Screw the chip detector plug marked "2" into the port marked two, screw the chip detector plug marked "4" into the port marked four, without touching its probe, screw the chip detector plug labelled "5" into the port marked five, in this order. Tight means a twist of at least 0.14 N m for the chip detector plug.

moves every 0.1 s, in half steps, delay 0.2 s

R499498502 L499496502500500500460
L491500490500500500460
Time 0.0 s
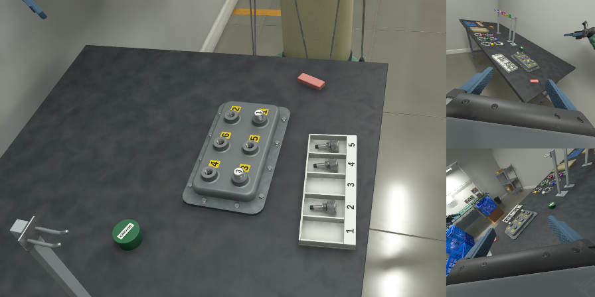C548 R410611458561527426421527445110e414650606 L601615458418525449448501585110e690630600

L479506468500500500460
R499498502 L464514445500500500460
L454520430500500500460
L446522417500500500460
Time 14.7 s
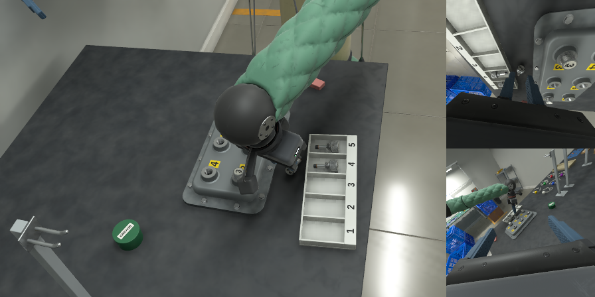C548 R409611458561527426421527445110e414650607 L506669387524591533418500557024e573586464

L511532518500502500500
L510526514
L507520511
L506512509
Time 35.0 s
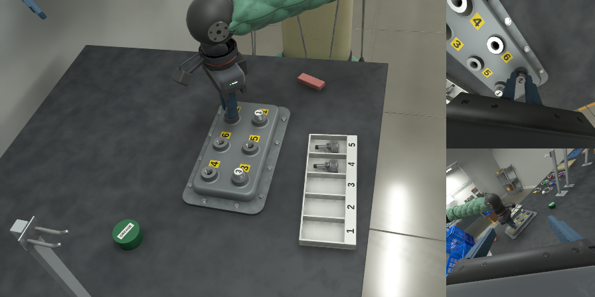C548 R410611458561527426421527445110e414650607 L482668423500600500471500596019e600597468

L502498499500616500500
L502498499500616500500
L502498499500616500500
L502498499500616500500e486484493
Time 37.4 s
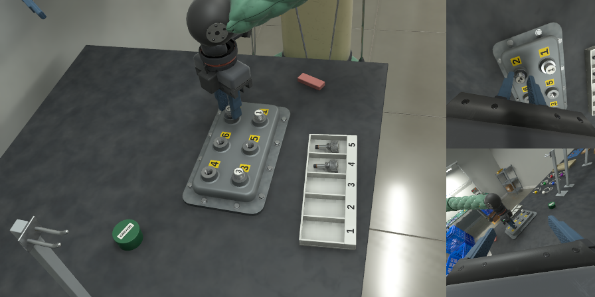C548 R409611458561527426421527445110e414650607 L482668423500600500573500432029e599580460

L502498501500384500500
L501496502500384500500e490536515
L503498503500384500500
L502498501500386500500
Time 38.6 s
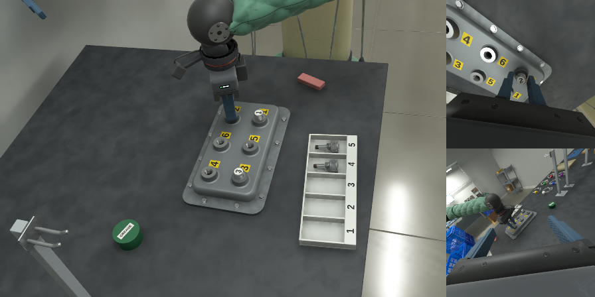C548 R409611458561527426421527445110e414650607 L482668423500600500481500598029e600596467

L502498501498384501500
L502496499500384500500
L502498501500384500500
L501498502500384500500
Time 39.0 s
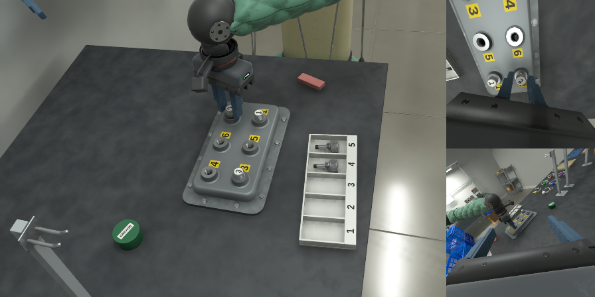C548 R409611458561527426421527445110e414650607 L482668423499600500415500553029e600603471

L503498503499384498500
L502496501499384498500e470542529
L502498501500386500500
L501498502500386500500
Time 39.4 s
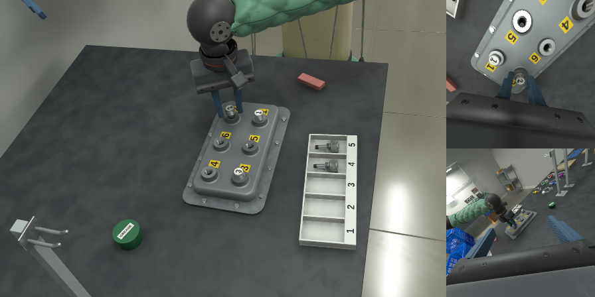C548 R409611458561527426421527445110e414650607 L482668423500600500404500472029e598611475

L502496499500384500500
L502498501500386500500
L503498503500386500500
L502498501499418498500
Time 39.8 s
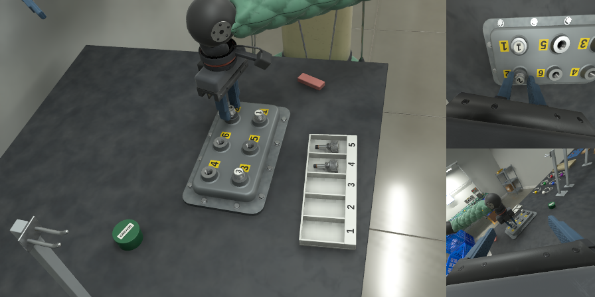C548 R409611458561527426421527445110e414650607 L482668422500600500456500410029e594620482

L501498502499464498500
hold
L504498501498500501500
hold
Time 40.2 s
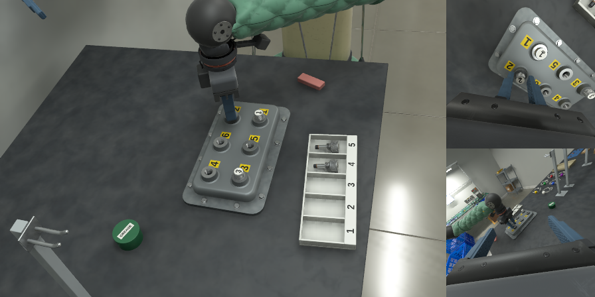C548 R409611458561527426421527445110e414650607 L482668423501600501512501401029e590625487

L502496501500500500471
hold
hold
hold
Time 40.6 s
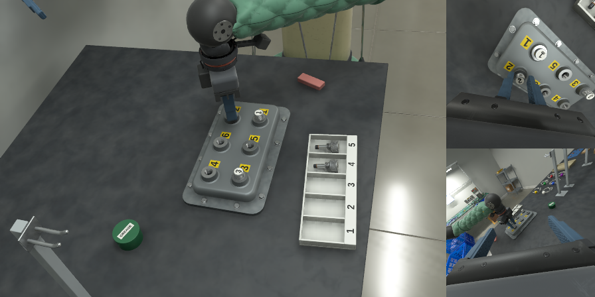C548 R409611458561527426421527445110e414650607 L482668423501600500513500401023e591625487

L502496499498502501500
L502496499498534501500
L502496499500578500500
L504496499500608500500
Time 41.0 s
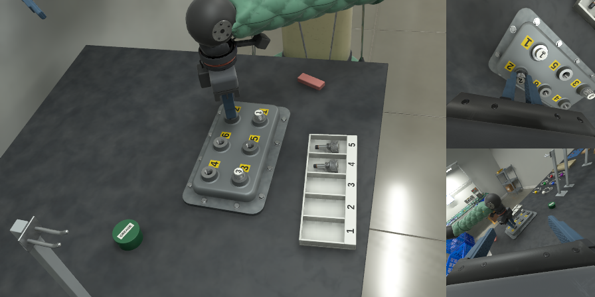C548 R409611458561527426421527445110e414650607 L482668423501600500510500401019e591625487

L504496499500614500500e508462469
L504496499500614500500
L502496499500614500500
L502496499500618500500
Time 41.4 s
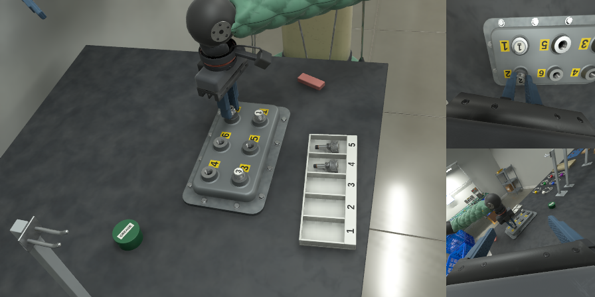C548 R409611458561527426421527445110e414650607 L482668423501600500440500420019e595618481

L502496499498618501500
L502496499498618501500
L502496499500616500500
L502496499500614500500
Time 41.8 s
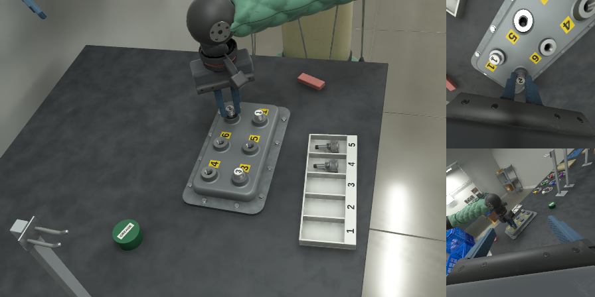C548 R410611458561527426421527445110e414650607 L482668423500600500400500492019e598610475

L502496499498616501500
L502496499498616501500
L502496499500618500500e492472486
L502496499500618500500
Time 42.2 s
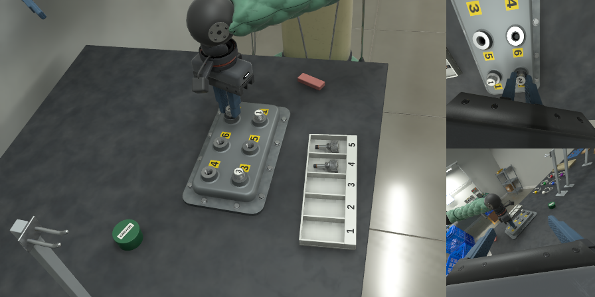C548 R409611458561527426421527445110e414650607 L482669423500600500426500567019e599602470

L502496499501614502500
L502496499501616502500
L504496499500616500500
L502496499500616500500
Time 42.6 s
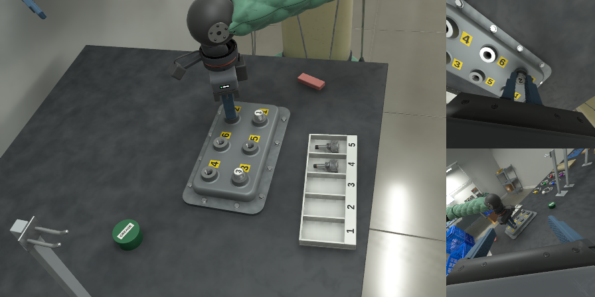C548 R409611458561527426421527445110e414650607 L482669423500600500501500600019e600596467

L502496499500618500500
L502496499500618500500
L502496499500616500500
L504496499500616500500
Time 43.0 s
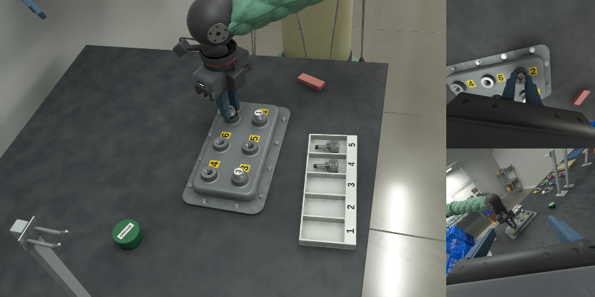C548 R409611458561527426421527445110e414650607 L482669423500600500575500566019e600589464

L504496499500616500500
L504496499500616500500
L502496499500616500500
L502496499500616500500
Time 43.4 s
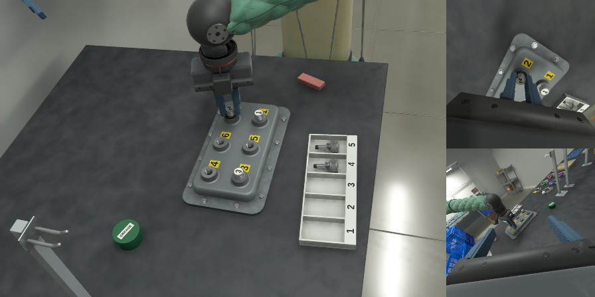C548 R409611458561527426421527445110e414650607 L482669423500600501599500490019e599584461

L502496499500616500500
L502496499500584500500
hold
L502496499500510500500
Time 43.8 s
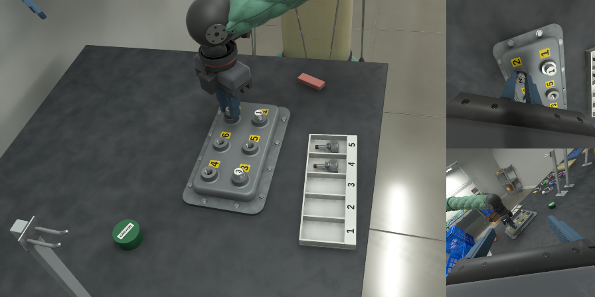C548 R409611458561527426421527445110e414650607 L482669423501600501561500421019e598579459

hold
hold
L502496501
hold
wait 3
